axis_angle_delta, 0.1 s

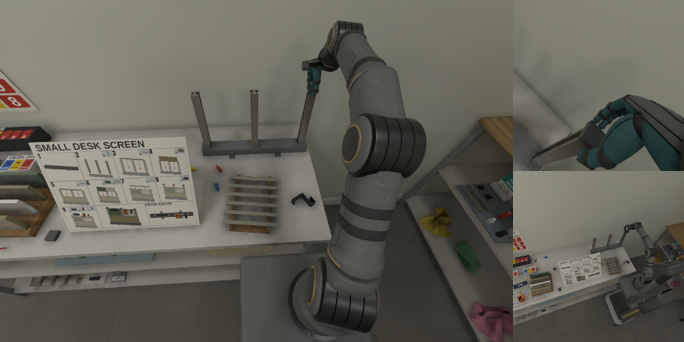R 633 -65 289, 0 -1 -100, 100 -1 0, 43, tips 13 12 104, 18 67 106, 4 67 105. Base. Camera 13 154 694, 59 -4 -81, -6 -100 0

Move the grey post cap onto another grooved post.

position: 0.0 0.0 0.0; gripper: 3.7; thumb: 0.0 0.4 0.0; index: 0.0 -0.4 0.0; middle: -0.1 -0.4 0.0
base: 0.0 0.0 0.0
